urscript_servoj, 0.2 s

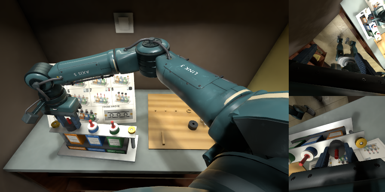R joints 91 10 -98 74 -87 83 106, 504 -4 143, 0 -1 -100, 67 74 -1, 42. L joints -10 140 48 91 -36 110 -142, 331 253 542, 0 0 -100, 0 -100 0, 110. Torso joints 466. Base. Head -35 41. Camera 98 -49 551, 61 -43 -66, -58 -82 0
servoj([1.5804, 0.1671, -1.7166, 1.2973, -1.5257, 1.4471, 1.8575]) # right
rq_move(159) # right
servoj([-0.1748, 2.4506, 0.8381, 1.5853, -0.6232, 1.9167, -2.4739]) # left
rq_move(0) # left
set_torso([0.466])
set_base([0.000, 0.000, 0.0000])
set_head([-0.6136, 0.7212])

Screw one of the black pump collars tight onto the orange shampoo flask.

servoj([1.5809, 0.1673, -1.7169, 1.2977, -1.5251, 1.4470, 1.8664]) # right
rq_move(133) # right
servoj([-0.1752, 2.4501, 0.8378, 1.5845, -0.6237, 1.9171, -2.4747]) # left
set_base([0.000, 0.000, 0.0004])
set_head([-0.6113, 0.7200])
